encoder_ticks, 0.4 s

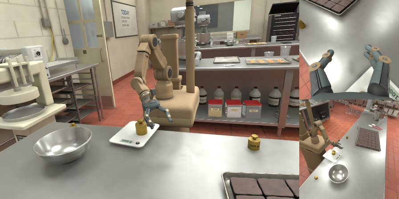R joints 12 30 123 86 52 -70, 448 81 112, 57 59 -57, 72 -70 0, 70, tips 0 -43 122, 10 42 123, -10 42 123. Torso joints 491. Camera 1150 284 464, -89 -31 -33, -30 95 -8
2181,2388,3443,3031,2642,1252,70,0,-43,122,10,42,123,-10,42,123,491

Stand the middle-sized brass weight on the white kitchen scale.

1967,2411,3403,3198,2560,1265,71,0,-44,122,10,42,123,-10,42,123,491
